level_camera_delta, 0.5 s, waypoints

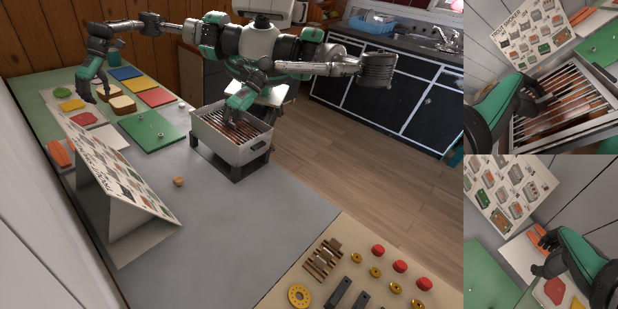R -447 452 810, 10 100 0, -45 4 -89, 46, tips 15 16 124, 21 78 125, 4 77 125, -13 78 122, -28 80 110. L 33 486 746, -9 100 2, 72 5 69, 7, tips 14 -38 124, 23 -60 125, 7 -60 126, -10 -43 56, -22 -42 51. Base. Camera 638, 5 65 76, 100 -7 0

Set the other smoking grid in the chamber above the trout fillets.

R399565452500537505499t500501500i500500500m500500500r500500500l500499500 L500500500500500500493t501485494i499506498m499508497r500500500l500500500 B500500500
